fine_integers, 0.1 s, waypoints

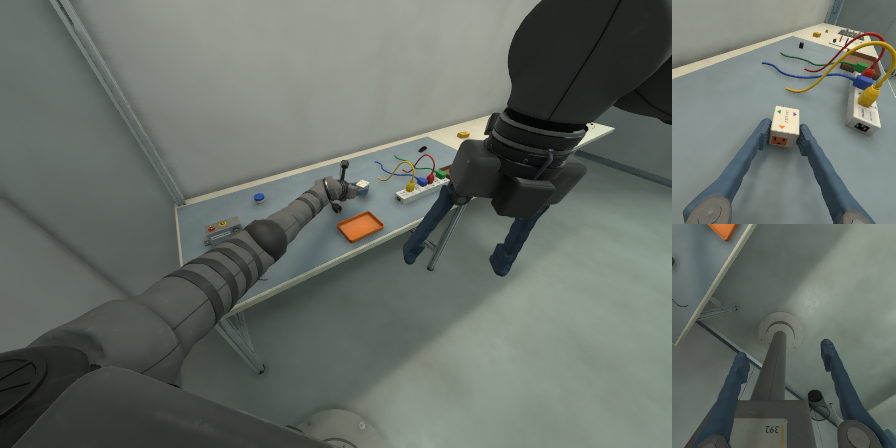R 339 -93 331, -1 3 -100, 12 -99 -3, 111. L 904 128 37, 82 -34 -46, -38 -92 0, 39. Camera 100 21 589, 70 19 -69, 26 -97 0
33874,-9283,33146,-31021,-1924,125,11127,90375,12778,3741,24717,-4886,15105,3878

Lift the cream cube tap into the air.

38668,-8845,32321,-30306,-1274,313,9400,89175,12165,8095,24705,-4896,15093,2747
